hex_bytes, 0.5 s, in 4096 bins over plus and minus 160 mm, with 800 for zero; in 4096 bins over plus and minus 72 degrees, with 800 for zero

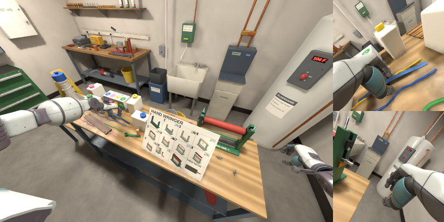R 659 602 268, 17 94 30, 47 -34 81, 31, tips 22 32 154, 34 83 155, 9 84 154. L -439 706 678, 2 100 2, -49 3 -87, 28, tips 22 -34 153, 33 -82 155, 9 -82 155. Base. Camera 727, 0 69 72, 100 0 0

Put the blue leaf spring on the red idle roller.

800800800800800800BC68008008008008008008008008007FB7FC7718017FB801DDC7FE7AA8017FF85E80380685A803800800800
